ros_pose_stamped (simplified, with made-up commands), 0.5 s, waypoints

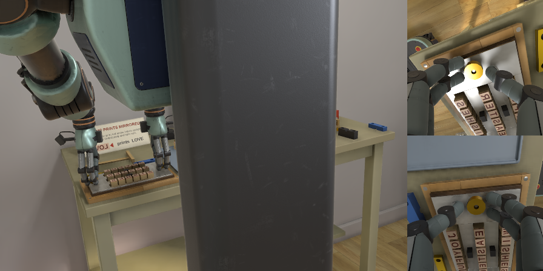R 624 -105 44, 0 0 -100, -100 5 0, 29, tips 0 -23 146, 12 22 147, -12 22 147. L 625 94 44, 0 0 -100, 91 -42 0, 27, tips 0 23 145, 12 -22 146, -12 -21 146. Base. Camera -489 233 479, 87 -38 -30, -42 -91 -7
right_pose: {position: {x: 0.6243, y: -0.1053, z: 0.0438}, orientation: {x: 0.688, y: -0.726, z: 0.000, w: 0.000}}
right_gripper: {position: 0.0286}
right_thumb: {thumb_x: 0.0000, thumb_y: -0.0234, thumb_z: 0.1459}
right_index: {index_x: 0.0115, index_y: 0.0222, index_z: 0.1467}
right_middle: {middle_x: -0.0115, middle_y: 0.0225, middle_z: 0.1471}
left_pose: {position: {x: 0.6253, y: 0.0942, z: 0.0437}, orientation: {x: -0.842, y: -0.540, z: 0.000, w: 0.000}}
left_gripper: {position: 0.0270}
left_thumb: {thumb_x: 0.0000, thumb_y: 0.0225, thumb_z: 0.1451}
left_index: {index_x: 0.0115, index_y: -0.0217, index_z: 0.1462}
left_middle: {middle_x: -0.0115, middle_y: -0.0214, middle_z: 0.1463}
base: {forward: 0.0000, left: 0.0000, turn_left: 0.000}

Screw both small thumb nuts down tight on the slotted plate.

right_pose: {position: {x: 0.6249, y: -0.1059, z: 0.0439}, orientation: {x: 0.662, y: -0.749, z: 0.004, w: 0.000}}
right_gripper: {position: 0.0174}
right_thumb: {thumb_x: 0.0000, thumb_y: -0.0174, thumb_z: 0.1459}
right_index: {index_x: 0.0115, index_y: 0.0171, index_z: 0.1468}
right_middle: {middle_x: -0.0115, middle_y: 0.0165, middle_z: 0.1471}
left_pose: {position: {x: 0.6252, y: 0.0936, z: 0.0440}, orientation: {x: -0.861, y: -0.509, z: 0.001, w: 0.001}}
left_gripper: {position: 0.0192}
left_thumb: {thumb_x: 0.0000, thumb_y: 0.0185, thumb_z: 0.1451}
left_index: {index_x: 0.0115, index_y: -0.0177, index_z: 0.1462}
left_middle: {middle_x: -0.0115, middle_y: -0.0174, middle_z: 0.1463}
base: {forward: 0.0001, left: -0.0001, turn_left: 0.000}
